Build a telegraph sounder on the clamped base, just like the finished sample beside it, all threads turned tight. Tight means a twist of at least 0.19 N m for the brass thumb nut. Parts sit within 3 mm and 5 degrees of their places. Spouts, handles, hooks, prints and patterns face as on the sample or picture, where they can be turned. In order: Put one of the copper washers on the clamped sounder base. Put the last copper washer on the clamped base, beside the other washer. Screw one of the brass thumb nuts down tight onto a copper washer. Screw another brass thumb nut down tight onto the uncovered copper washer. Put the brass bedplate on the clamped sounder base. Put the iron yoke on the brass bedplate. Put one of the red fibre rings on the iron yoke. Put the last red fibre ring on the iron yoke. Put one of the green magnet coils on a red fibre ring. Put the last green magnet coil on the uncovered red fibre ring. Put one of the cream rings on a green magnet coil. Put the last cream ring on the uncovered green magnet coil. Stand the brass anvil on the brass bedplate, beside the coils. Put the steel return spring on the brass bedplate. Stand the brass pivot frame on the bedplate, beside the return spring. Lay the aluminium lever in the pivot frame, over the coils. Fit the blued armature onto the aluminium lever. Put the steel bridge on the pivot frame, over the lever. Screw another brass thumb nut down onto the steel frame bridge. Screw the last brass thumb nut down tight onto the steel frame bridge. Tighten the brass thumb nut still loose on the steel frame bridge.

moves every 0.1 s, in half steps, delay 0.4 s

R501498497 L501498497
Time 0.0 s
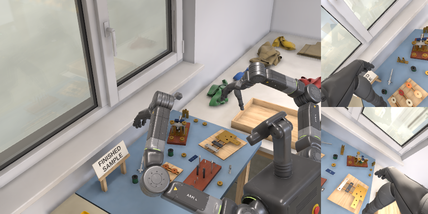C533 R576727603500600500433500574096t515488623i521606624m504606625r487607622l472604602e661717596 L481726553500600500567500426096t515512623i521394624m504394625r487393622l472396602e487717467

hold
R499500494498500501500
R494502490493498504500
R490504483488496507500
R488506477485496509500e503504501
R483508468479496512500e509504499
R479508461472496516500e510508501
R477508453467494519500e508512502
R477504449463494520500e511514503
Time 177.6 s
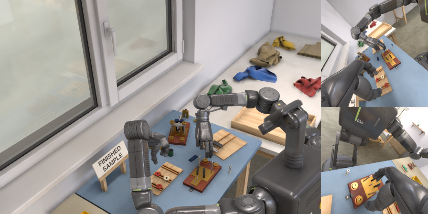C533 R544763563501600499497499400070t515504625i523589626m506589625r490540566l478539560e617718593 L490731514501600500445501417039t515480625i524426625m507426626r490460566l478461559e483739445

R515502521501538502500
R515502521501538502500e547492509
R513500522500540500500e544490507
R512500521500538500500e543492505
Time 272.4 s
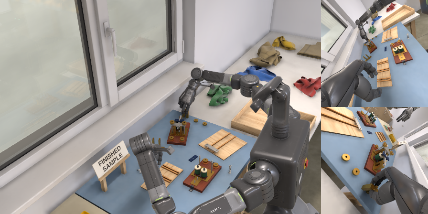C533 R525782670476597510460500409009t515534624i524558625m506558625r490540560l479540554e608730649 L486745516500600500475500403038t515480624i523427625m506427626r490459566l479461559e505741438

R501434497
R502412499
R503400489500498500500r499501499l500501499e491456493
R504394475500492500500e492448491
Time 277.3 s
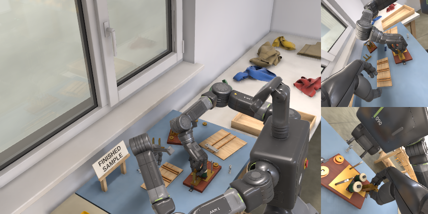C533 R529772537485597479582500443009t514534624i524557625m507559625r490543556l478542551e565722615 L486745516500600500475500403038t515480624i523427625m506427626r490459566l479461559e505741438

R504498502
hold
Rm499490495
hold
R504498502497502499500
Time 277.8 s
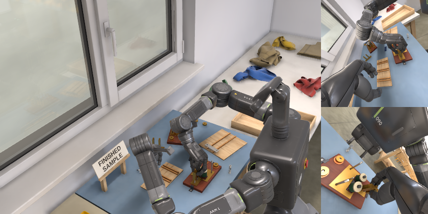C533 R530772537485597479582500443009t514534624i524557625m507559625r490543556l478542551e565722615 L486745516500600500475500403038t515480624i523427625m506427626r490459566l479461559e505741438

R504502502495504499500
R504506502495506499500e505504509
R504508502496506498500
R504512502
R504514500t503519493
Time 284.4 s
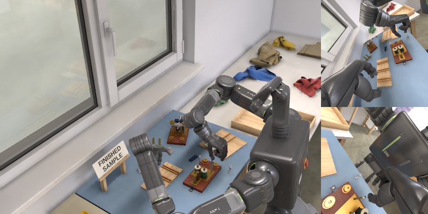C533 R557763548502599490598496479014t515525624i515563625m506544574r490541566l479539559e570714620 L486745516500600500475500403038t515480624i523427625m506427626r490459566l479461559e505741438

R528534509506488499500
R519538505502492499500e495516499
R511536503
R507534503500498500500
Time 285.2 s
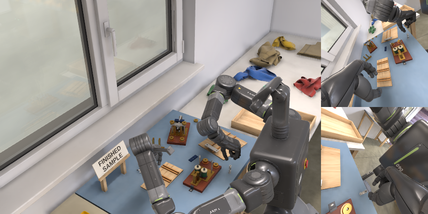C533 R570770553505600499600495500011t515529625i515565625m506544574r490540566l479539560e569717620 L486745516500600500475500403038t515480624i523427625m506427626r490459566l479461559e505741438

hold
hold
hold
hold
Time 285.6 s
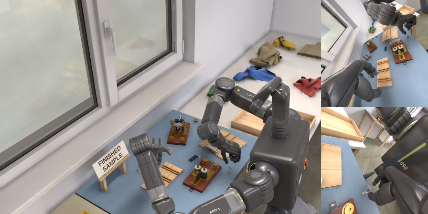C533 R570774553506600499600494501011t515529625i515565625m506544574r490540566l479539560e569718620 L486745516500600500475500403038t515480624i523427625m506427626r490459566l479461559e505741438

hold
R503506501
R502516499
R502528499
R503534501e495512496
R502528503501500502500e497512499
R503518501e498510501
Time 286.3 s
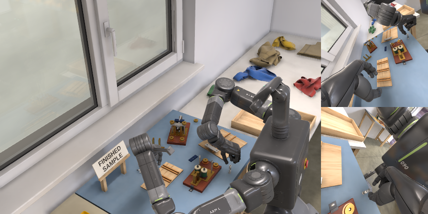C533 R570775553505600499600495501011t515529625i515565625m506544574r490540566l479539560e569719620 L486745516500600500475500403038t515480624i523427625m506427626r490459566l479461559e505741438

R503510501e498504497
Re499500498
hold
Rt500505500i500497500
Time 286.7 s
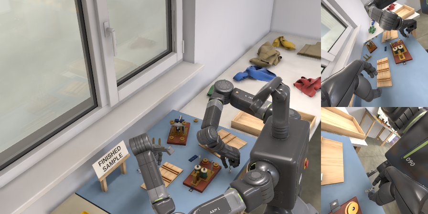C533 R570782553505600500600495501011t515529625i515565625m506544574r490540566l479539560e568722620 L486745516500600500475500403038t515480624i523427625m506427626r490459566l479461559e505741438

Rt500507499i501495500
Rt500507499i501495500
Rt500505500i501495500
Ri500495500
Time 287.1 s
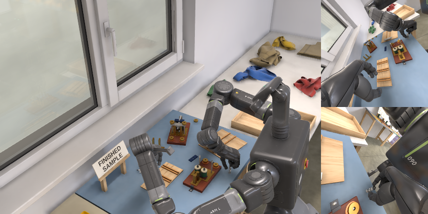C533 R570782553505600500600495501007t515531625i515563625m506544574r490540566l479539560e568722620 L486745516500600500475500403038t515480624i523427625m506427626r490459566l479461559e505741438

Rt500500499i500499500
Rt500504498i500495498m500500499r500500499l500500499
Rt501509497i501491497m500500497r500500497l501500497
Rt501511496i502490496
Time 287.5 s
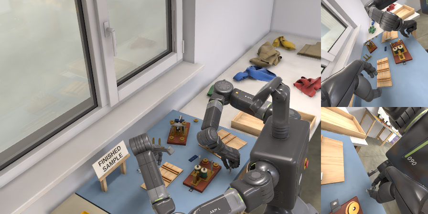C533 R570782553505600500600495501000t515536625i516559626m506544574r490540566l479539560e568722620 L486745516500600500475500403038t515480624i523427625m506427626r490459566l479461559e505741438

Rm500500497r500500497l501501497
Rt501511497m500500497r500500497
Ri501490497m500500497r500500497l500500498
Rm500500497r500500497l500500498
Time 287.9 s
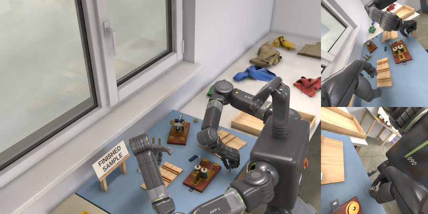C533 R570782553505600500600495501000t515536624i516557625m506544572r490540564l479539557e568722620 L486745516500600500475500403038t515480624i523427625m506427626r490459566l479461559e505741438

R503496501
R503490501m500500497r500501497l500501498
R503480501
R503466501m500500497r500501498l500501498
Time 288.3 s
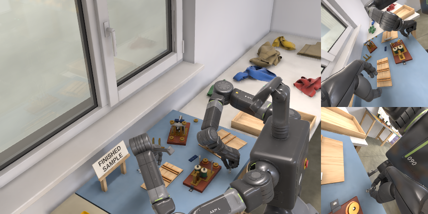C533 R570782553505600500600495501000t515537624i516557625m506544568r490540560l479540554e568722620 L486745516500600500475500403038t515480624i523427625m506427626r490459566l479461559e505741438

R500450500500502500500
R487432498500510500500m500501498r500501499l500501499e509458499
R473422497500520500500
R456430496500530500500
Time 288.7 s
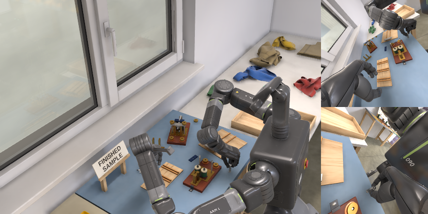C533 R570778553505600500600495501000t515537624i516557625m506544565r490541558l478541552e569721620 L486745516500600500475500403038t515480624i523427625m506427626r490459566l479461559e505741438

R446448495500536500500t502511496m500500499r499501499
R439458495500538500500e500482493
R439460495500538500500e498480489
R440460494500538500500e498482489
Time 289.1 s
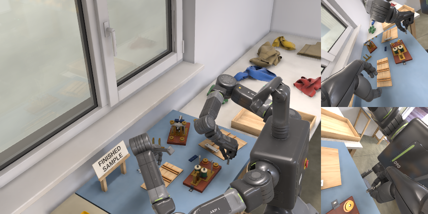C533 R564764553505600499599495488000t515537624i516557625m506545564r490542557l478542551e571713620 L486745516500600500475500403038t515480624i523427625m506427626r490459566l479461559e505741438

R442464493501540502500e498482489
R443472494501538502500e499484491
R449490496501534502500
R463518496498524501500
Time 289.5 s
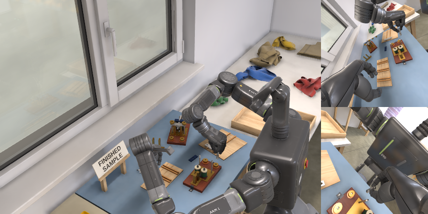C533 R551756551505600498592494461000t515537624i516558625m507545563r489543556l478542551e571709619 L486745516500600500475500403038t515480624i523427625m506427626r490459566l479461559e505741438

R477546497498516501500
R491562501e494530506
R501560502e495524503
R504548500
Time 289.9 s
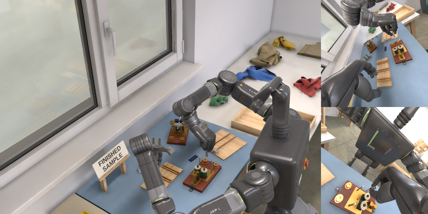C533 R540754550504600497580495440000t515537624i516558625m507545563r489543556l478542551e570708617 L486745516500600500475500403038t515480624i523427625m506427626r490459566l479461559e505741438

R504530500
R503514501
hold
hold
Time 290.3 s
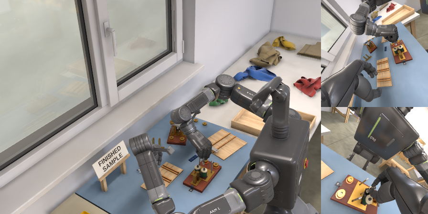C533 R539766550504600496578495437000t515537624i516558625m507545563r489543556l478542551e569714618 L486745516500600500475500403038t515480624i523427625m506427626r490459566l479461559e505741438

hold
hold
hold
hold
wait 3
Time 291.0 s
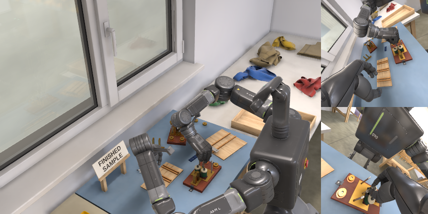C533 R538768550504600496578495437000t515537624i516558625m507545563r489543556l478542551e568715618 L486745516500600500475500403038t515480624i523427625m506427626r490459566l479461559e505741438

hold
R501500502499500498500
R502502503497500495500
R502506503497500495500
R502510503498500497500
R501516502499500498500
R503520501
R503526501
R503528501
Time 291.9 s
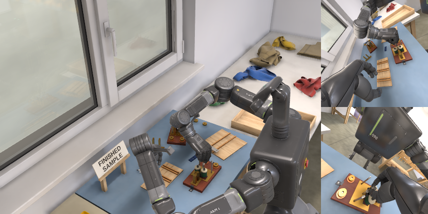C533 R538769550507600495578491437000t515537624i516558625m507545563r489543556l478542551e568718618 L486745516500600500475500403038t515480624i523427625m506427626r490459566l479461559e505741438

R503524501e496508498
R503516501
hold
hold
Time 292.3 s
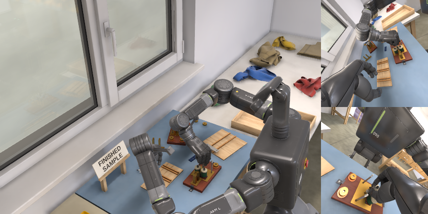C533 R538774550508600494578491438000t515537624i516558625m507545563r489543556l478542551e567721619 L486745516500600500475500403038t515480624i523427625m506427626r490459566l479461559e505741438

Rt502510497i502489496
hold
Rt501507498i501492497
Rt500503499i500497499
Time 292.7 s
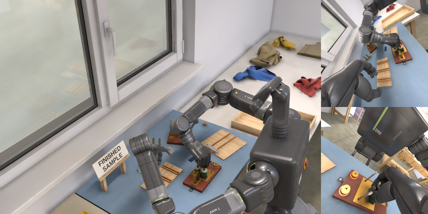C533 R538777550507600494578491438000t515537624i516558625m507545563r489543556l478542551e567722618 L486745516500600500475500403038t515480624i523427625m506427626r490459566l479461559e505741438

Rt500500499i500501500
Rt500499500i500502500
Rt500499500i500502500
Rt500498500i499502500
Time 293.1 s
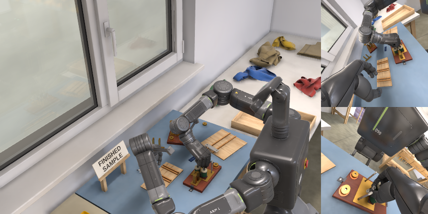C533 R538777550507600494578491438000t515537624i516557625m507545563r489543556l478542551e567722618 L486745516500600500475500403038t515480624i523427625m506427626r490459566l479461559e505741438

Rt500496500i499504500m500500502r500499501l500499501
Rt500495500r501497503l500500503
Ri500503500m500499507r500498506l501498505
Rm500499504l501499503
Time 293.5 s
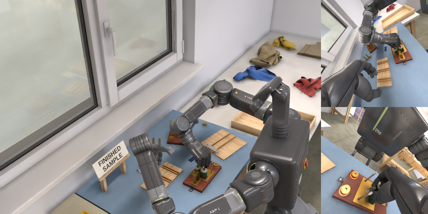C533 R538777550507600494578491438003t515535624i516560625m507545563r489543556l478542551e567722618 L486745516500600500475500403038t515480624i523427625m506427626r490459566l479461559e505741438

Rm500499506r500500503l501498503
Rm500500505r500500502l501499503
Rm500500505r500500502
Rr500500502l500500502
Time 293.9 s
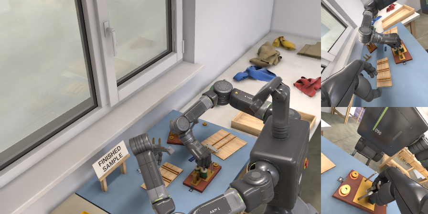C533 R538777550507600494578491437009t515530624i515564625m507544568r490540561l478540555e567721618 L486745516500600500475500403038t515480624i523427625m506427626r490459566l479461559e505741438

Rr500500502
Rr500500502l500500501
Lt500503501i500495501m500504498
Lt499513502i497484502m499518486
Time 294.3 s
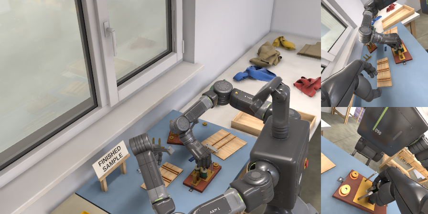C533 R538777550507600494578491438009t515530624i515565626m507543574r490540564l479539558e567721618 L486745516500600500475500403038t515480624i523427625m506427626r490459566l479461559e505741438

Lt500523501i496476501m499527469
Lt500525498i493475497m500522461
Lt500519497i494484496m501510469
Lm501503484
Lm501501494
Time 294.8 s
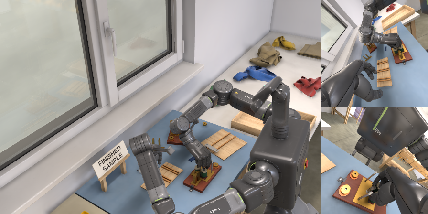C533 R538777550507600494578491438009t515530624i515565626m507543574r490540566l479539559e567721618 L486745516500600500475500403050t515493626i521410628m505447609r490459566l479461559e505741438

Lm500499495
L504498502t500494501i500503501
R503490501 L503500510t500488501i500508501
R503480501 L504502519t500485501i500511502
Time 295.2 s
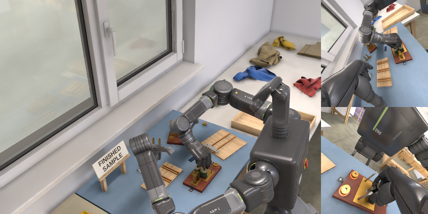C533 R538777550507600494578491438009t515530624i515565626m507543574r490540566l479539559e567721618 L486745516500600500475500403071t515512623i515395624m506458578r490459566l479461559e505741438

R503462501 L504508535t500488500i500512500
R502446503 L503512552500498500500t500488500i500512500
R502426508500504500500e511462503 L504518570t500487500i500511500
R506418518500510500500e521454511 L504520581501498502500t500487500i500512500
